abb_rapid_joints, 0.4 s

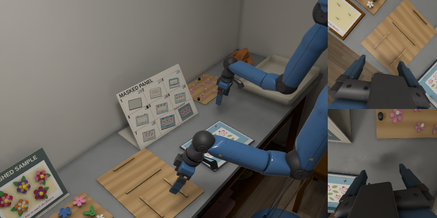R joints 34 11 82 2 -86 -18, 460 -460 82, 13 -4 -99, -28 -96 0, 94. L joints 7 4 106 2 -85 -4, 546 262 184, 42 2 -91, 5 -100 0, 94. Torso joints 808. Base. Camera 336 1060 1107, 24 -77 -59, -96 -26 -4
T_ROB_R: MoveAbsJ [33.8,10.7,82.5,2.5,-85.6,-17.8], vmax, fine, tool0;
T_ROB_R: g_MoveTo 94.0;
T_ROB_L: MoveAbsJ [6.7,4.2,105.5,2.0,-84.8,-3.7], vmax, fine, tool0;
T_ROB_L: g_MoveTo 94.0;
Set_torso [808.4];
Set_base [0.0,0.0,0.0];

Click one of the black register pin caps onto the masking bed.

T_ROB_R: MoveAbsJ [33.6,10.7,82.5,2.3,-85.7,-17.6], vmax, fine, tool0;
T_ROB_L: MoveAbsJ [6.9,4.3,105.2,2.1,-84.7,-3.9], vmax, fine, tool0;
Set_base [-27.0,-60.4,5.1];
